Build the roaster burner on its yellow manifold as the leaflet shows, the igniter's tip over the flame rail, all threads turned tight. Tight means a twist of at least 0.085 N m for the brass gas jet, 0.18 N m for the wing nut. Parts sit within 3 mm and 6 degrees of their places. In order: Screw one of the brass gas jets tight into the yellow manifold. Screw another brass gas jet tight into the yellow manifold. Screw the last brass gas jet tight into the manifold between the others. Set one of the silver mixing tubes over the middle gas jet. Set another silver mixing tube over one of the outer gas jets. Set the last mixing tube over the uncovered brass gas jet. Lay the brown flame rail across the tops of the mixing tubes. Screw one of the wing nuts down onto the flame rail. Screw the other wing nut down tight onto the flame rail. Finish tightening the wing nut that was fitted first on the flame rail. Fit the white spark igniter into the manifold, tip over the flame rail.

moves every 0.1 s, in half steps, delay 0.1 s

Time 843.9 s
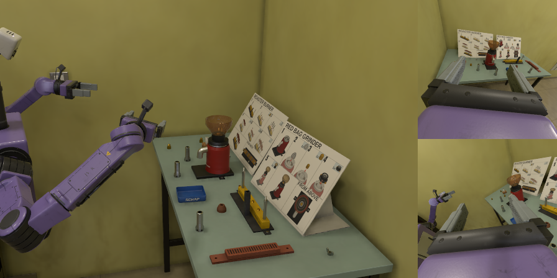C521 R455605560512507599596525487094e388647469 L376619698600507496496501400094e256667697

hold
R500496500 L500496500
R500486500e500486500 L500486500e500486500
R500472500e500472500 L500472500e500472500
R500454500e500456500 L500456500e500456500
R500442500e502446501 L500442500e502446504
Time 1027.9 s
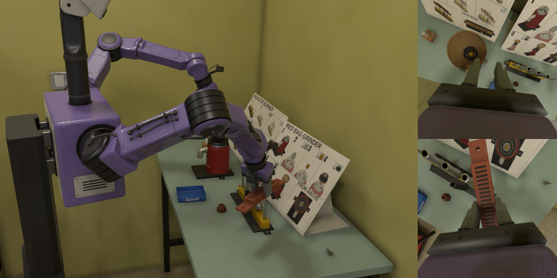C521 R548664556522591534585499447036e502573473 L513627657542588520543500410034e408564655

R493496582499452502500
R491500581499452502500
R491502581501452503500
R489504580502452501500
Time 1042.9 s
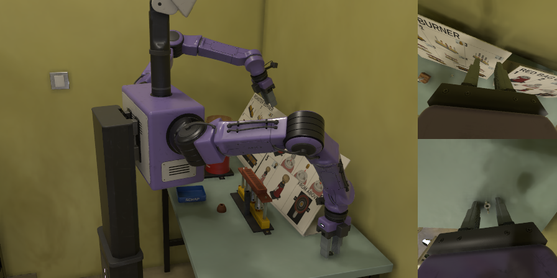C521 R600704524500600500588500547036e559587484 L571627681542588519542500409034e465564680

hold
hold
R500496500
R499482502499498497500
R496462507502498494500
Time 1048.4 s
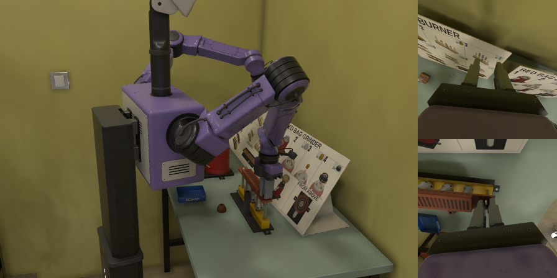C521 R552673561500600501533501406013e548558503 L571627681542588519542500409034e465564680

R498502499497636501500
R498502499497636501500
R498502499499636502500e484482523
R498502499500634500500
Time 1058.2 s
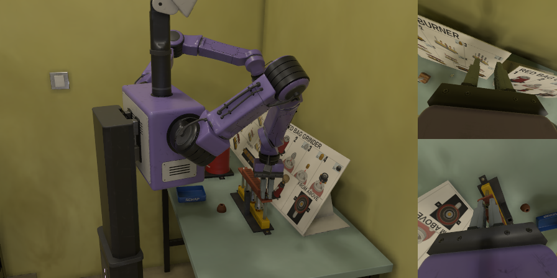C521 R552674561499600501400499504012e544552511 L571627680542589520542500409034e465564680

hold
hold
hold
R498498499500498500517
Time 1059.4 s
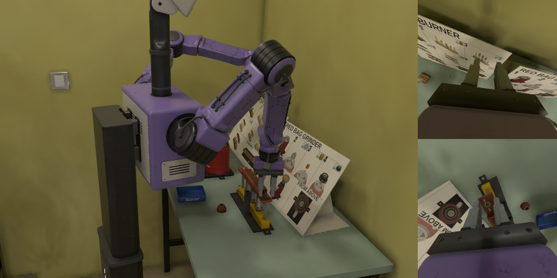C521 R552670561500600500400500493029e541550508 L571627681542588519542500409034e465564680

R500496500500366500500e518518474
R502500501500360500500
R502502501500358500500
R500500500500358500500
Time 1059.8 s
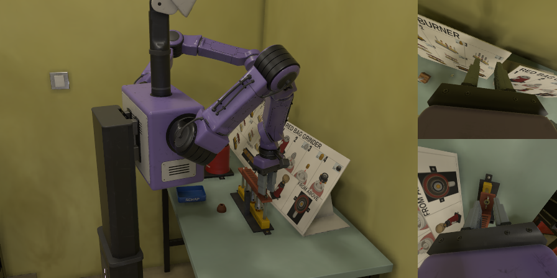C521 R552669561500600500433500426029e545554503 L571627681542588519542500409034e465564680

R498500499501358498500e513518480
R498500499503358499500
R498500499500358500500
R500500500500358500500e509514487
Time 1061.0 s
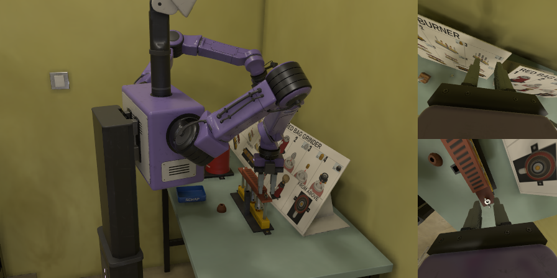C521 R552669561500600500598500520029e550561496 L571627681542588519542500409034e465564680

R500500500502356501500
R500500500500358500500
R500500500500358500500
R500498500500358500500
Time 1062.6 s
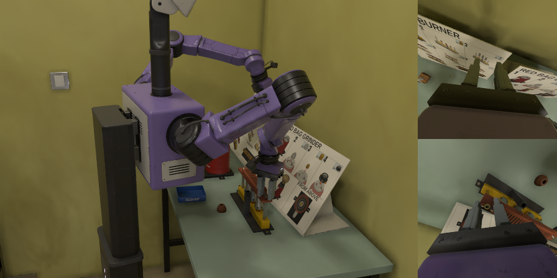C521 R552674561500600500419500559026e553565497 L571627681542588519542500409034e465564680

hold
hold
hold
R501500503500532500500
R501500503500576500500
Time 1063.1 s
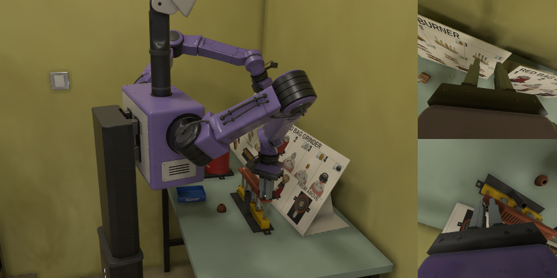C521 R552674561500600500420500560012e553565497 L571627681542588519542500409034e465564680

R501500503500616500500
R502500501500634500500
R502500501500638500500e497496501
R502500501500640500500
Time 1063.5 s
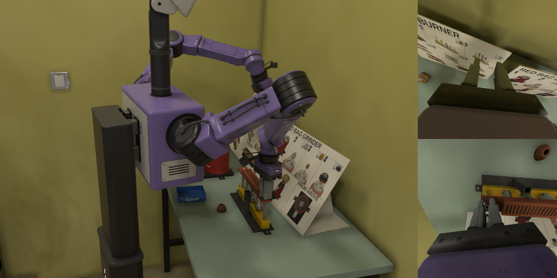C521 R551674561500600500462500592012e553566496 L570627681542588519542500409034e465564680

R503500499500640500500
R503498499500640500500
R501498498498640499500
R501498498498640499500
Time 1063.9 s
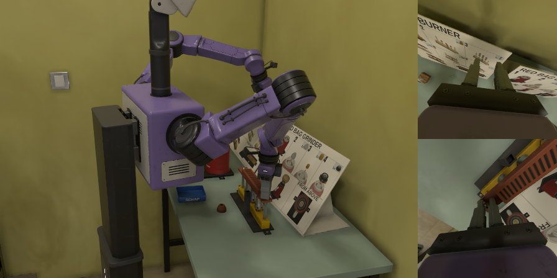C521 R551674562499600501550500586012e553566496 L570627681542588519542500409034e465564680

R502498497498640499500e497494505
R501498496498638499500
R501498496498638499500
R501498496497640501500
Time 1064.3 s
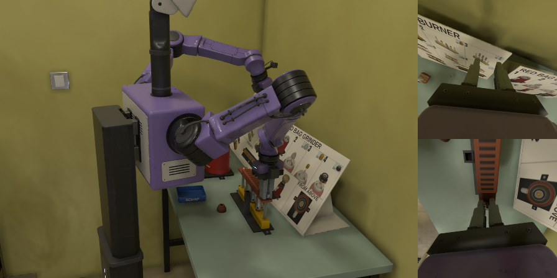C521 R552674562500600501597500523012e553565497 L571627681542588519542500409034e465564680

R498498496497640501500e498494503
R498498496499640502500
R498498496499638502500
R498498496499640502500
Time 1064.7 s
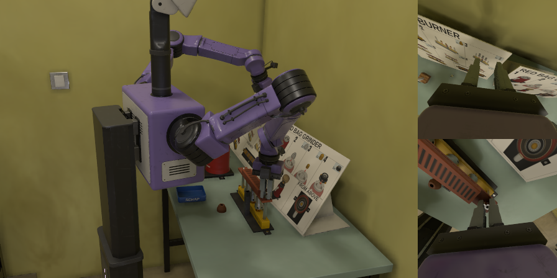C521 R552674562500600501583500444012e553565497 L571627681542588519542500409034e465564680

R495498497499640502500e497494505
R495498497499640502500
R495498497499638502500
R494498498499638502500
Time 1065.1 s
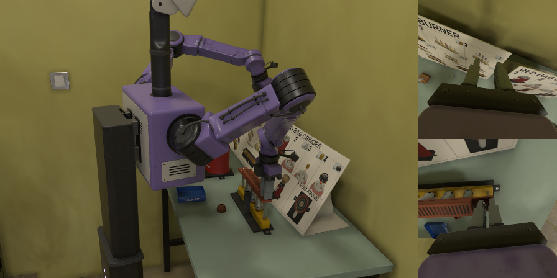C521 R552674562501600501526501403012e552564498 L571627681542588519542500409034e465564680

R494498498499640502500
R496498499499640502500e498494503
R496498499499640502500
R494498501501638503500
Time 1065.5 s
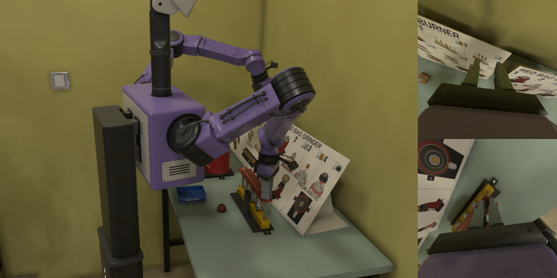C521 R552674561500600500439500421012e552563498 L571627681542588519542500409034e465564680

R496498502502612501500
R496498502500576500500
R496498502500546500500
R496498502500530500500
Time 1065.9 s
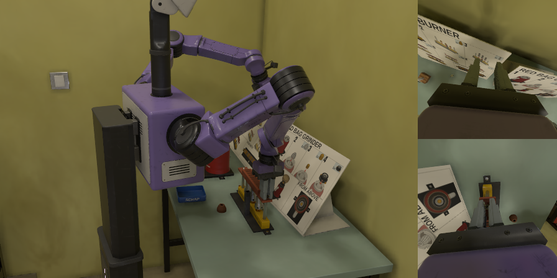C521 R552674561500600500404500471012e552563499 L571627681542588519542500409034e465564680

R496498502500526500500
R498498503500526500500
R498498503500526500500e498494503
R498498503500526500500
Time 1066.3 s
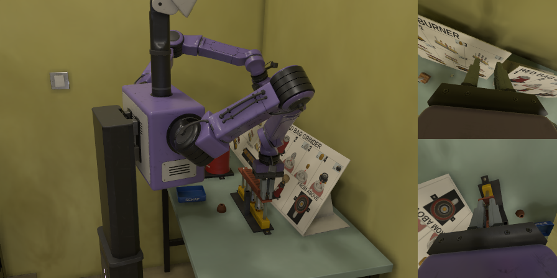C521 R552674561500600500401500487012e552563499 L571627681542588519542500409034e465564680

R496498502501524503500e493488510
R483500503498520506500e462444563
R493498503501522503500e419404616
R498498503501518498500e418412614
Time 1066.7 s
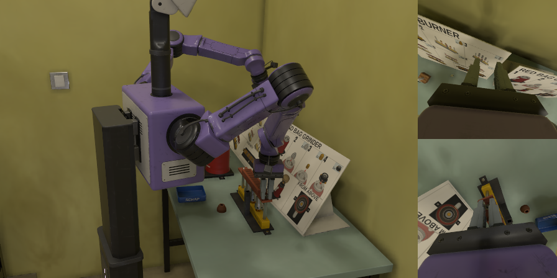C521 R552674561499600500400499501012e546555507 L571627680542588520542500409034e465564680

hold
hold
hold
hold
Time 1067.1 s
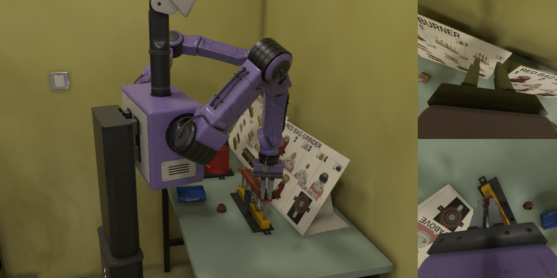C521 R552674561500600500400500508012e540549516 L570627681542588519542500409034e465564680

R499498502500498500517
hold
R499498502
hold
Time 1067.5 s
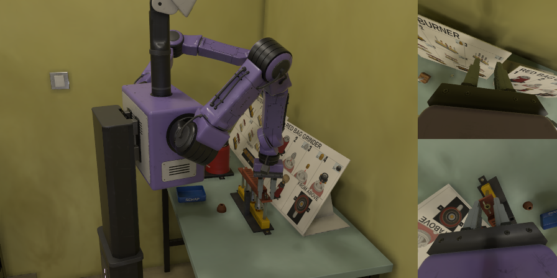C521 R552674561500600500400500508029e540549516 L570627681542588519542500409034e465564680

R501496498500496500500
R501480498500482500500
R500468500500460500500
R499470502500422500500
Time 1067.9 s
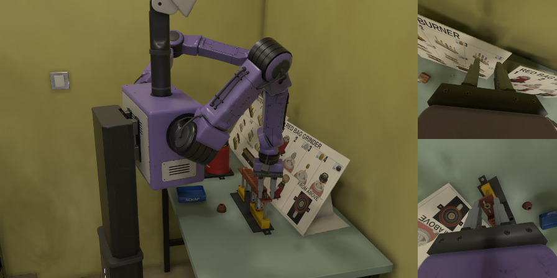C521 R552672561500600500400500502029e540549513 L571627681542588519542500409034e465564680

R498484499500390500500
R498496499500368500500e521520466
R501500498500360500500
R500500500500358500500
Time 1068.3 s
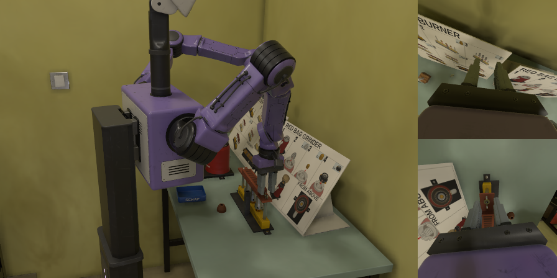C521 R552669561500600500418500443029e542552506 L571627681542588519542500409034e465564680

R500500500500358500500e520522475
R498500499500358500500
R500500500502358501500
R500500500500358500500e515518481
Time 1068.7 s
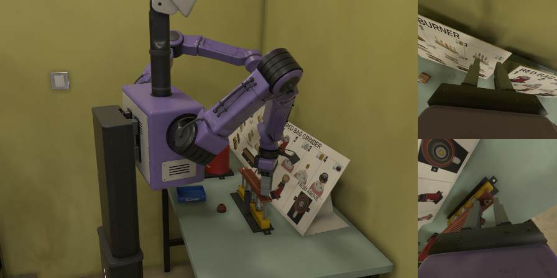C521 R552669561500600500487500401029e546555502 L571627681542588519542500409034e465564680

R500500500500358500500
R500500500500358500500
R500500500500358500500e509514487
R500500500502358501500
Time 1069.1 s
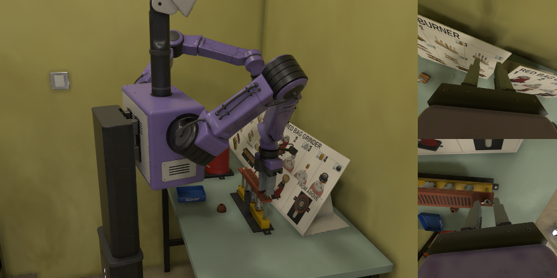C521 R552669561500600500557500418029e547558500 L571627681542588519542500409034e465564680

R500500500502358501500
R500500500502358501500e507510490
R500500500500358500500
R500500500501358498500
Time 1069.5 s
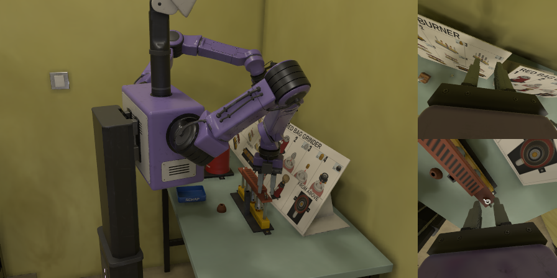C521 R552669561500600500600500497029e549560497 L571627681542588519542500409034e465564680

R500500500500358500500
R500500500500358500500
R500500500500358500500e503506495
R498500499500358500500
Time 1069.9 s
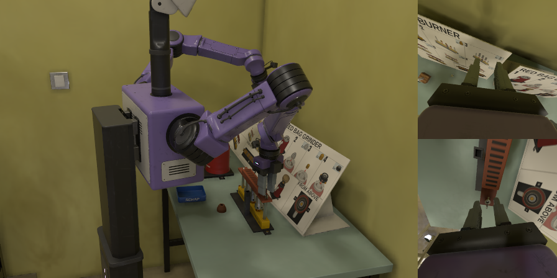C521 R552669561500600500576500565029e550562496 L571627681542588519542500409034e465564680

R500500500500356500500
R500500500500356500500
R500500500500358500500e502504497
R500500500500358500500
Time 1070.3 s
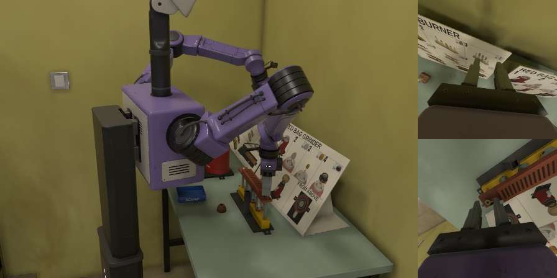C521 R552669561500600500492500600029e551563495 L571627681542588519542500409034e465564680

R500504500500366500500
R500520500500392500500
R500532500500424500500
R498530499500458500500
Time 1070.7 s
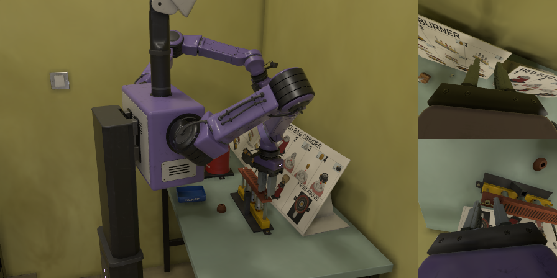C521 R552670561500600500431500573029e551564495 L571627681542588519542500409034e465564680

hold
R500504500500496500500
hold
R500500500
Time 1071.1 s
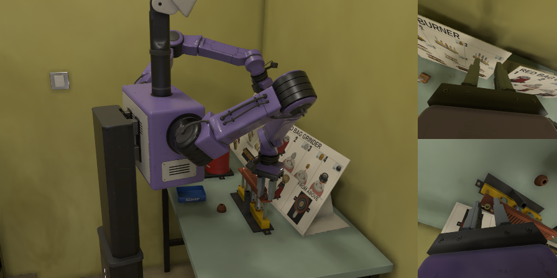C521 R552674561500600500419500559029e553566496 L571627681542588519542500409034e465564680

R500500500500500500471
hold
hold
hold
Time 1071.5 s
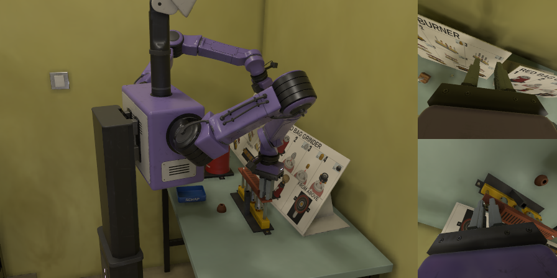C521 R552674561500600500419500559012e553566496 L571627681542588519542500409034e465564680

R500500500500512500500
R500500500500550500500
R500500500500594500500e498496503
R500500500500626500500
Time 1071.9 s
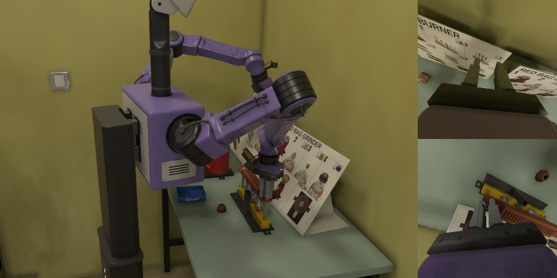C521 R552674561500600500435500576012e553566496 L571627681542588519542500409034e465564680

R500500500500636500500
R500500500500638500500
R500500500499638502500e499496504
R500500500499640502500
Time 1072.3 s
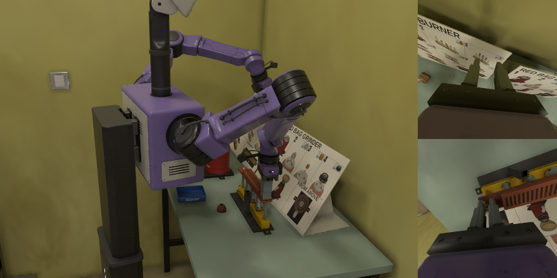C521 R552674561500600501509499600012e553565497 L571627681542588519542500409034e465564680

R500500500499640502500
R501500498500640500500
R499500497500640500500
R499500497500640500500e497498505
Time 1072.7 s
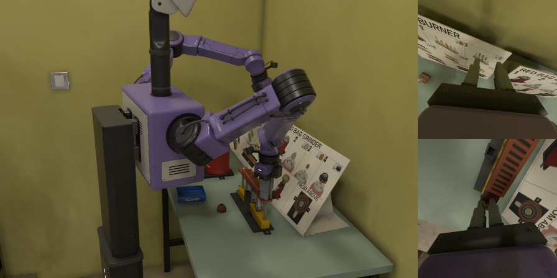C521 R552674562500600501579500561012e553565497 L571627681542588519542500409034e465564680

R499500497500640500500
R499500497499638502500
R499500497499638502500
R499500497499640502500
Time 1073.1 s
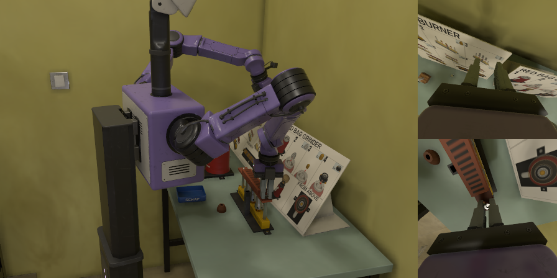C521 R552674562500600501599500484012e552565497 L571627681542588519542500409034e465564680

R499500497499640502500e497494508
R497500498497640501500
R497500498499638502500
R497500498499640502500
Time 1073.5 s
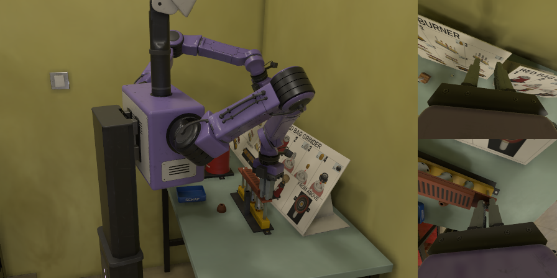C521 R552674562500600501556500417012e552563498 L571627681542588519542500409034e465564680

R497498498499640502500
R497498498499640502500
R497498498499638502500e496494507
R497498498499638502500
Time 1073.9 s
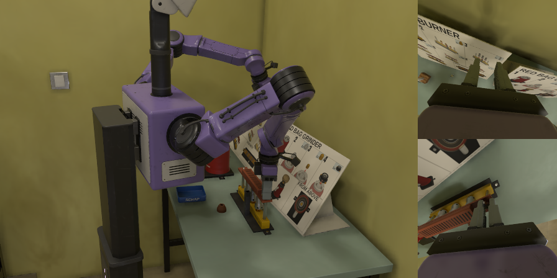C521 R552674561500600501477501403012e552563499 L571627681542588519542500409034e465564680

R496498499499638502500
R497498501499640502500
R497498501499632502500
R497498501500602500500e496492507
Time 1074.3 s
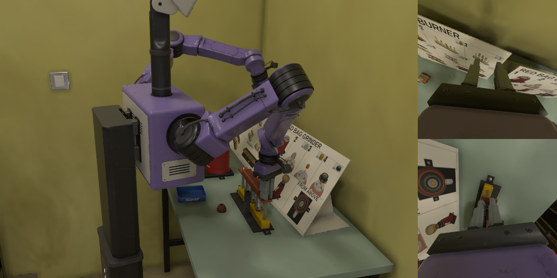C521 R552674561500600500414500449012e551562500 L571627681542588519542500409034e465564680

R497498501500568500500
R497498501500544500500
R497498501500534500500
R497498501500532500500
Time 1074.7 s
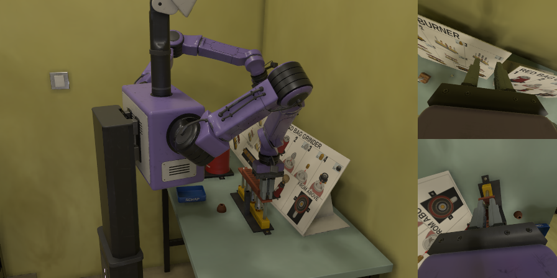C521 R552674561500600500402500482012e551561501 L571627681542588519542500409034e465564680

R497498501500532500500
R493500500499532502500e489482519
R490500500499530504500e448434581
R497498501500524500500e430420600
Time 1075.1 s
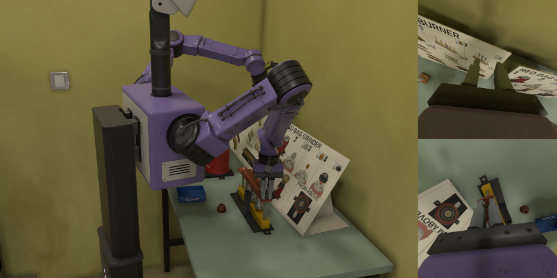C521 R552674561500600500400500498012e550561501 L571627681542588519542500409034e465564680

R499498502500516500500
hold
hold
hold
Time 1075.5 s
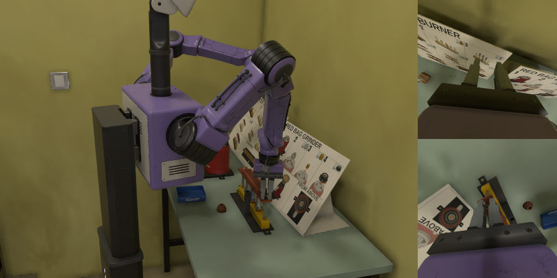C521 R552674561499600500400499508012e542551513 L571627681542588519542500409034e465564680

R499498502500498500519
hold
hold
hold
